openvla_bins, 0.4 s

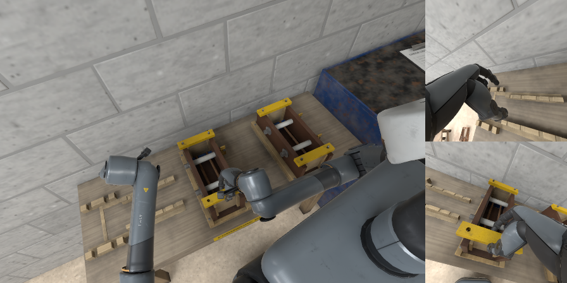R 45 174 817, -13 71 69, -24 -70 67, 17, tips 17 22 124, 25 65 125, 6 45 64, -14 43 56. L -296 129 799, 10 56 82, 85 38 -36, 39, tips 17 -8 123, 27 -84 125, 6 -44 75, -13 -41 66. Base. Camera 931, -10 -57 -82

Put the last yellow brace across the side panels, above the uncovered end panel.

128 132 134 128 128 128 4 128 128 128 128 128 128 128 128 128 128 128 128 128 128 128 128 128 128 104 128 128 128 128 128 128 128 128 128 128 128 128 128 128 128
